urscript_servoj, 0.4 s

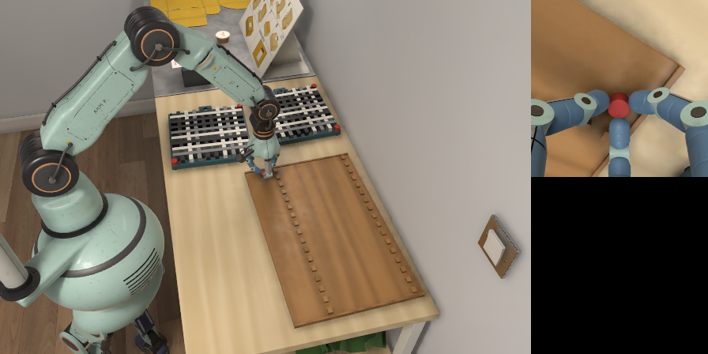R joints 124 48 96 8 40 -87, -321 -446 26, -1 0 -100, 73 -69 0, 18, tips 0 -18 145, 15 9 145, -14 8 145. Torso joints 291. Base. Camera -872 427 1073, 37 -59 -72, -85 -53 0
servoj([2.1578, 0.8382, 1.6814, 0.1475, 0.6899, -1.5192])
rq_move(222)
set_thumb([0.000, -0.018, 0.145])
set_index([0.015, 0.009, 0.145])
set_middle([-0.014, 0.008, 0.145])
set_torso([0.291])
set_base([0.000, 0.000, 0.0000])

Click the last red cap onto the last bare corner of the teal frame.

servoj([2.1572, 0.8462, 1.6814, 0.1490, 0.6823, -1.5205])
rq_move(213)
set_thumb([0.000, -0.020, 0.146])
set_index([0.018, 0.010, 0.146])
set_middle([-0.017, 0.010, 0.146])
